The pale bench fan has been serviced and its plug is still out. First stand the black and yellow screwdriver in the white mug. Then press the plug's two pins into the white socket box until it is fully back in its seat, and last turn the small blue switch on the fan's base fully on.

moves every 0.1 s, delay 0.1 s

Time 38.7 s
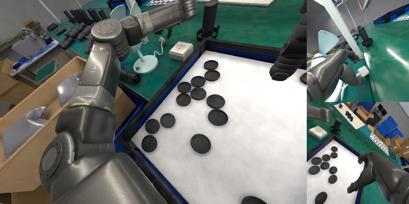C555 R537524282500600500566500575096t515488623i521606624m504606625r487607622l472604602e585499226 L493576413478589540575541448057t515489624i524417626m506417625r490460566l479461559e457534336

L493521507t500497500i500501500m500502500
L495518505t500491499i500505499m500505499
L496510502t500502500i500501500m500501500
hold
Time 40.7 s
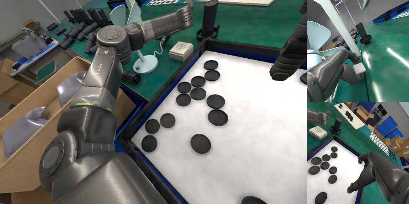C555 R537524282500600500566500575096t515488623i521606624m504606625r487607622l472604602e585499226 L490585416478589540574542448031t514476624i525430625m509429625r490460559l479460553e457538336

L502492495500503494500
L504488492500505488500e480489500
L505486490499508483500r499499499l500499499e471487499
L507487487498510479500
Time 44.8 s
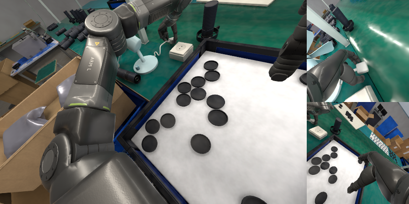C555 R537524282500600500566500575096t515488623i521606624m504606625r487607622l472604602e585499226 L503584406501600499565498424046t515484624i524423625m507422625r490460566l478461560e459528335

L505499503497511503500m500501500
L503499502498508502500
L501498501499505501500
L500498499500502501500
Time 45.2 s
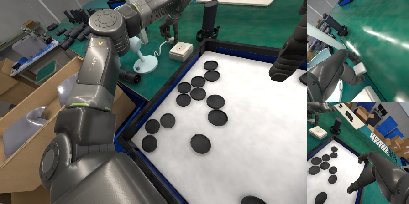C555 R537524282500600500566500575096t515488623i521606624m504606625r487607622l472604602e585499226 L505584407496600495554498416045t515484624i524423625m506423625r490460566l478461560e461529334

L500498499
Lt500497500i500502500m500502500
Lt500492500i500508500m500507500
Lt500488500i500511500m500511500
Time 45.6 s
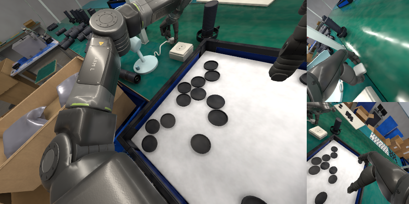C555 R537524282500600500566500575096t515488623i521606624m504606625r487607622l472604602e585499226 L505584407496600495553498415044t515483624i524424625m506424625r490460566l478461560e461529334

Lt500489500i500511500m500511500
Lt500501500i500501500m500505501
Lt502482495i499508498m499506497r500500498l500499498
Lt504463486i498516495m499514493r500500497l501500497
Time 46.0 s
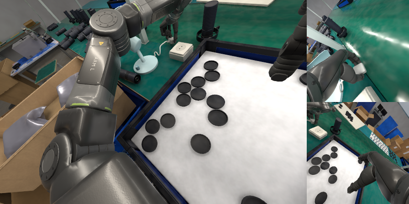C555 R537524283500600500566500575096t515488623i521606624m504606625r487607622l472604602e585499226 L505584408496600495553498415033t515479625i524430626m507432626r490460566l478461560e461529334

L500499498t506451476i497523491m499520489r500500497l501499497
Lt506454477i497524491m499521490r500500497l501499497
Lt506453476i496527490m499524489r500500497
Lr500500497l500500498
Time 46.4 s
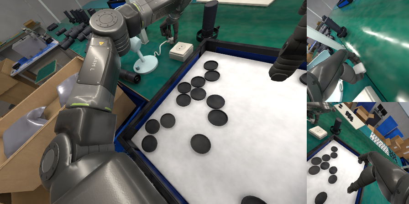C555 R537524282500600500566500575096t515488623i521606624m504606625r487607622l472604602e585499226 L505584407496600495553498415029t515475624i524431625m506431625r490460563l479460556e461529334

Li497527490r500500497l500500498
hold
Lr500499497l500499498
L500493497500502499500
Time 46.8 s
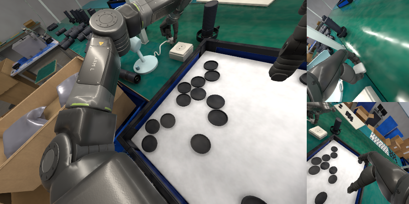C555 R537524282500600500566500575096t515488623i521606624m504606625r487607622l472604602e585499226 L505584407496600495553498415029t515475624i524431625m508431625r490460559l479460554e461529334

L499482493500506498500
L499470488500513497500r499499499l500499498
L500462483500520496500
L502466480500524495500
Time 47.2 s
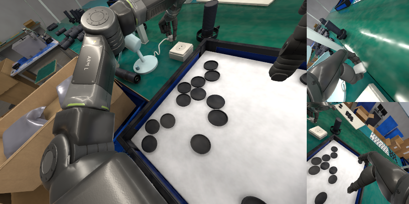C555 R537524282500600500566500575096t515488623i521606624m504606625r487607622l472604602e585499226 L505578405498600495545497411029t515475624i524431625m508431625r490459557l478459552e455525334

L504480478500526494500r500499499e463500498
L506492479500528494500
L507497479499528494500
L507496479499529494500
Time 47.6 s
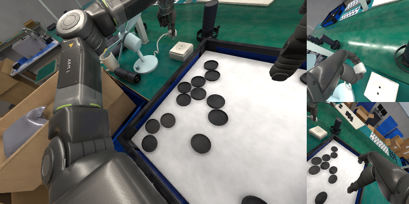C555 R537524282500600500566500575096t515488623i521606624m504606625r487607622l472604602e585499226 L507570396504600495505495400029t515475624i524431625m508431625r490458556l478458551e436524332

L506496479500528494500
L506498479500528494500
L507498479499528494500
L507498480499528494500
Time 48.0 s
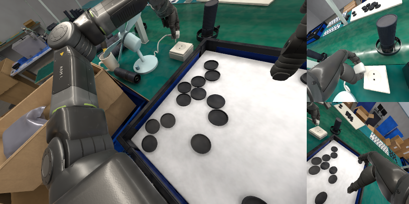C555 R537523282500600500566500575096t515488623i521606624m504606625r487607622l472604602e586499226 L510569389510599493470496405029t515475624i524431625m508431625r490458556l478458551e428526331

L507497480500528494500
L506499483500523495500
L504502488500515497500
L502504492500508498500
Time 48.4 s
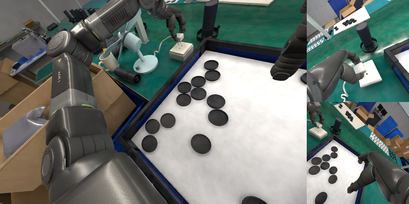C555 R537524282500600500566500575096t515488623i521606624m504606625r487607622l472604602e586499226 L513569381514598488437499422029t515475624i524431625m508431625r490458556l478458551e422530330

L501502495500504499500t507453476i496526491r500499500
L501500497499502500500
hold
L500499499500501500500
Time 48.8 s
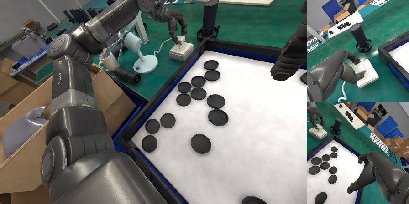C555 R537524282500600500566500575096t515488623i521606624m504606625r487607622l472604602e586499226 L513571379515598486431500428029t516475624i524431625m508431625r490457556l478458551e421531329

Le501505501
hold
hold
hold
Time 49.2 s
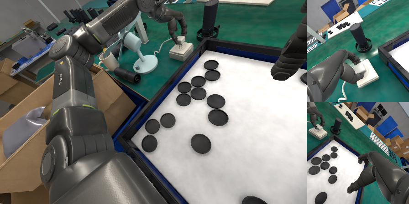C555 R537523282500600500566500575096t515488623i521606624m504606625r487607622l472604602e586499226 L513571379515598486431500428029t516475624i524431625m508432625r490457556l478458551e421532330

hold
hold
hold
hold
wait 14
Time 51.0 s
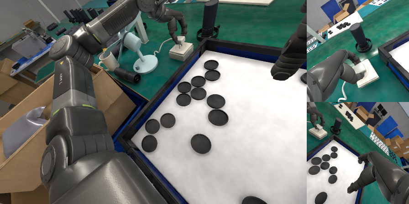C555 R537523282500600500566500575096t515488623i521606624m504606625r487607622l472604602e586499226 L513571380515598486431500428029t517475624i524431625m508432625r490457556l478458551e421532330

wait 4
L501498498501500501500
L502498498503501503500
L503499498504503505500t504453476i497526491m497525488
L502500498
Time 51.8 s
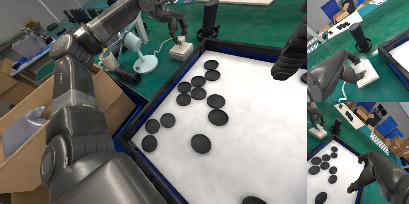C555 R537523282500600500566500575096t515488623i521606624m504606625r487607622l472604602e586499226 L514571379511599488429500429029t517476624i524431625m509432625r490457556l478458551e422531330

L501501499
L500502499
L500503499
L500504498i496524491m495525487
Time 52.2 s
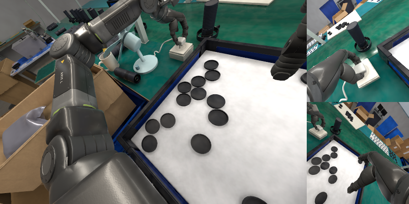C555 R537523282500600500566500575096t515488623i521606624m504606625r487607622l472604602e586499226 L514573380510599489429499430029t516476624i525431625m510432625r490457556l478458551e422532330

L500504498
L500505498
L500506499m499524489
L499508499
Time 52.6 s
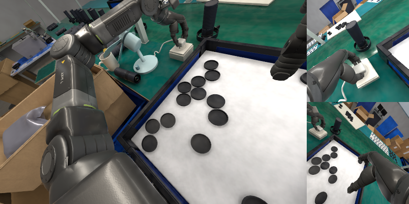C555 R537524282500600500566500575096t515488623i521606624m504606625r487607622l472604602e586499226 L514574380511599489429500430029t516476624i524431625m506432625r490457556l478458551e422532330

L499510499
L500509499
L500509499
L499511499
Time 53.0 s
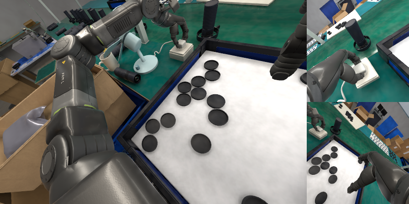C555 R537524283500600500566500575096t515488623i521606624m504606625r487607622l472604602e586499226 L514576380511599489429500430029t517476624i525431625m508432625r490457556l478458551e422533331

L499513498
L499515498
L499517499i496525491m497522490
L499519499
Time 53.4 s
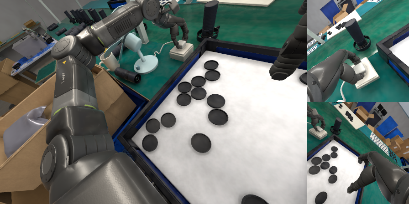C555 R537524283500600500566500575096t515488623i521606624m504606625r487607622l472604602e586500227 L515577381512599490429501430029t517476624i525432625m508433624r490457556l478458551e423533331

L499519498
R500500500 L500499499500500501500
R501500500
hold
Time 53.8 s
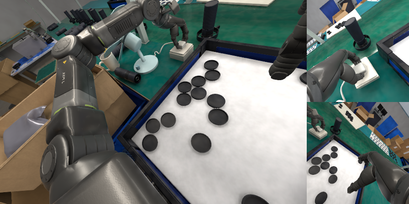C555 R537524283500600500566501575096t515488623i521606624m504606625r487607622l472604602e586500227 L514577380511599489429500429029t517477624i525432625m508433625r490457556l478458551e423533331

hold
hold
hold
L499498497500501501500
L499496497
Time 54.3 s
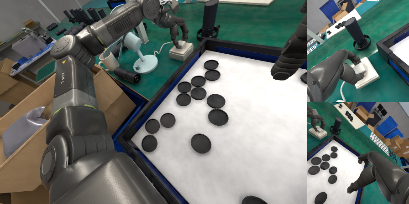C555 R537524282500600500566500575096t515488623i521606624m504606625r487607622l472604602e586499226 L514577380511599489429500429029t517477624i525432625m508433625r490457556l478458551e422533330

L500496498
hold
hold
hold
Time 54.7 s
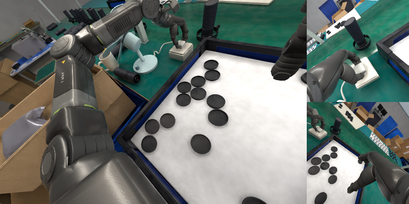C555 R537523282500600500566500575096t515488623i521606624m504606625r487607622l472604602e586499225 L514577380510599489429499430029t517476624i525432625m508432625r490457556l478458551e422532330

hold
L500497498500500500500t502473492i498513497m498512496
Lt500501500i500501500m500501500
L500498498i500499500m500499500
Lt500501500i500499500m501499500
Lt500501499i500499499m500499499
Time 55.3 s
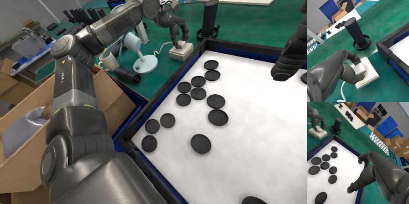C555 R537524282500600500566500575096t515488623i521606624m504606625r487607622l472604602e586499226 L514577380510599489429500430034t516479625i525429626m508430626r490457556l478458551e422532330

L499497498t500502499i500498499m500498499
L499488498500499500500t500507499i500492499m500492499r500502503l500501503
L497479498501497500500t499504501i499493500m499493500r500503504
L490478495502489501500t499504500i499494500m499494500r500502507l501502506
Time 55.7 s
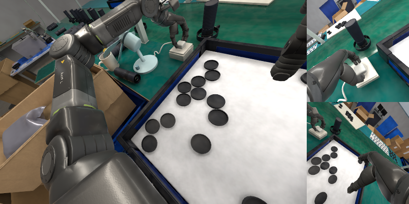C555 R537524282500600500566500575096t515488623i521606624m504606625r487607622l472604602e586499226 L513574379510599489430500429044t516483624i525424625m508425625r490458558l478459552e422532330

L482485492502480503500t499500500i499500500m499499500l500501504
L477493491503474503500t499500500r500500504l500500503
L477499491503473504500t499499500i500502500m500502500r500500503l500501503
L478501491503472504500t500496500i500501500e493500497
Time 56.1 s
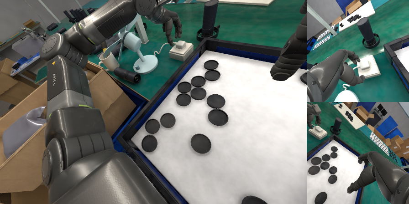C555 R537524282500600500566500575096t515488623i521606624m504606625r487607622l472604602e586499226 L505569377509600496457501410047t515484624i524422625m507422625r490460565l478460558e416529327

L480501491503473504500t501488499i499504500m500505499r500500499l501500500e500500500
L480501491504472504500t500497500i500502500m500501500r500500501l501500501
L479501491504472504500t500492499i500506500m499505499r500500498l501500498
L480501491503472504500t499506501i500499501m500499501r500500501l500500501
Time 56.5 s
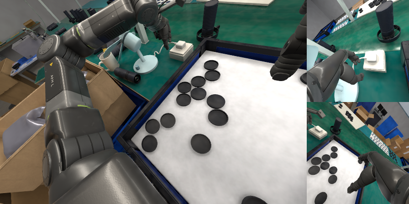C555 R537524283500600500566500575096t515488623i521606624m504606625r487607622l472604602e586499226 L498570374505600503490504401037t515477624i524425625m507425625r490460565l479461559e415529327

L481501491503472504500t500505501i500499501
L481501491503472504500i500498500
L480500492503472504500
L480500492503472504500
